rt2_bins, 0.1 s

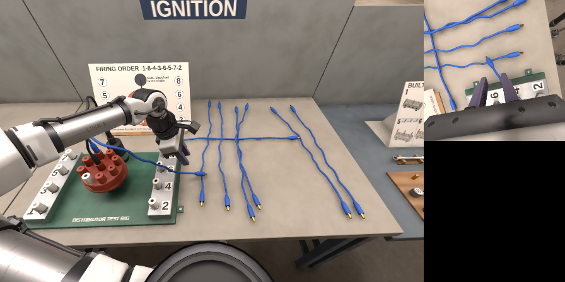R 634 71 145, 0 -29 -96, -100 2 -1, 28. Base. Head -2 47. Camera 250 -3 633, 68 -2 -73, -3 -100 0

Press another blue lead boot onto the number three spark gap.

0 132 123 119 128 129 136 190 128 128 128 128 128
